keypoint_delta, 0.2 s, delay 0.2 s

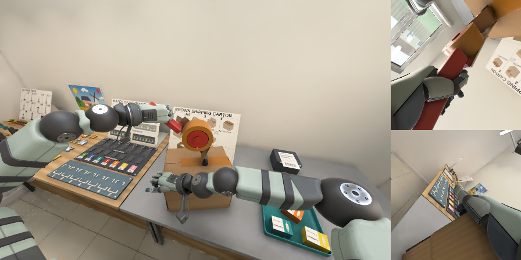R -120 453 292, -33 93 18, -82 -37 44, 0, tips 54 80 67, 19 68 88, 4 71 93, -12 66 89. L -89 189 426, 29 17 94, -96 1 29, 0, tips 47 -54 87, 17 -31 91, 4 -20 66, -6 -15 62. Base. Head 17 32. Camera 587, 0 53 85, 100 0 0

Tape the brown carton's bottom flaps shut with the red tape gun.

R502506502500499498500500498t500500500i500500500m500500500r500499501 L456515501500500500500499500t495491494i500503498m500500495r500500495 B500500500
